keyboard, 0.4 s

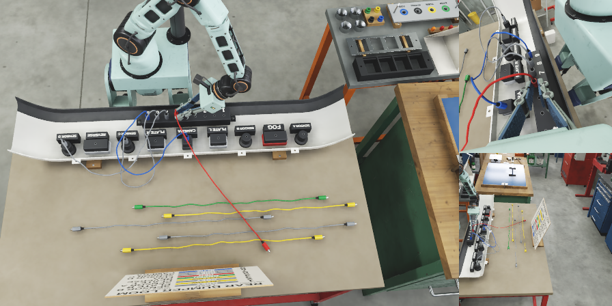R -107 1313 744, -71 70 -6, -8 0 100, 14. Base. Camera 1397, 4 91 41, 100 -5 0

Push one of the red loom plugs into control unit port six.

> f8 x14
